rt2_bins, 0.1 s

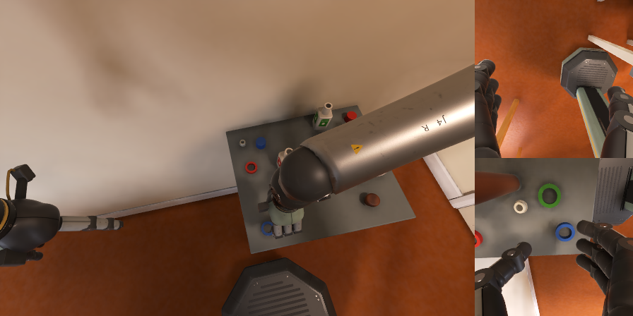R 388 -30 111, 0 0 -100, -100 0 0, 53, tips 0 -36 145, 23 35 147, 0 35 147, -23 35 146. L 412 381 277, 0 0 -100, 0 -100 0, 126, tips 0 76 145, 23 -74 147, 0 -74 147, -23 -74 147. Base. Camera 295 65 707, 41 -4 -91, -22 -97 -6

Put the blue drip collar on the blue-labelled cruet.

0 123 135 113 128 128 128 148 128 128 128 128 128 128 128 128 128 128 128 128 128 128 128 128 128 128 0 128 128 128 128 128 128 128 128 128 128 128 128 128 128 128
